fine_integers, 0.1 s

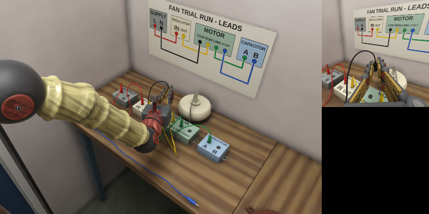R 817 94 996, 86 50 -8, 51 -85 12, 10. Base. Camera 264 -442 1597, 52 54 -66, 73 -69 1
81681,9390,99609,-20156,-6826,-19206,1042,0,0,0

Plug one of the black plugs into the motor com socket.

81776,10428,95293,-19767,-5881,-18295,27,-2,8,1
